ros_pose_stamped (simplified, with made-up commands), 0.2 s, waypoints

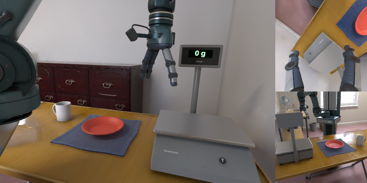R 505 -40 308, 0 0 -100, 0 100 0, 106, tips 0 -63 122, 10 62 123, -10 62 123. Camera 270 -364 360, 46 86 -23, 88 -47 2
pose: {position: {x: 0.5046, y: -0.0401, z: 0.3081}, orientation: {x: 0.001, y: -1.000, z: 0.001, w: 0.001}}
gripper: {position: 0.1059}
thumb: {thumb_x: 0.0000, thumb_y: -0.0634, thumb_z: 0.1223}
index: {index_x: 0.0097, index_y: 0.0624, index_z: 0.1233}
middle: {middle_x: -0.0097, middle_y: 0.0624, middle_z: 0.1233}

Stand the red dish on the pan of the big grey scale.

pose: {position: {x: 0.5041, y: -0.0398, z: 0.2885}, orientation: {x: 0.000, y: -1.000, z: 0.000, w: 0.001}}
